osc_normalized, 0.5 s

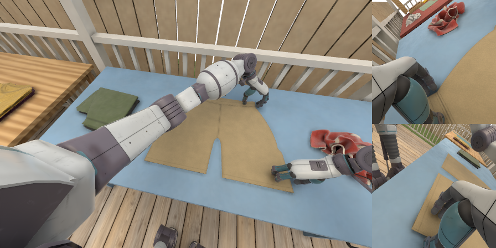R 474 -303 827, 0 0 -100, -17 99 0, 55, tips 21 20 153, 30 95 154, 6 96 155. L 855 -117 827, 1 -1 -100, -17 99 -1, 55, tips 21 -21 153, 30 -96 155, 6 -96 155. Base. Head 22 55. Camera 189 27 1419, 53 21 -82, 37 -93 0

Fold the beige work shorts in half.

[-0.001, 0.001, -0.038, 0.000, 0.000, 0.000, 0.07, 0.000, 0.000, 0.000, 0.000, 0.000, 0.000, 0.000, 0.000, 0.000, 0.001, -0.001, -0.037, 0.000, 0.000, 0.000, 0.07, 0.003, 0.007, -0.001, 0.000, 0.000, 0.000, 0.000, 0.000, 0.000, 0.000, 0.000, 0.000, 0.000, 0.000]
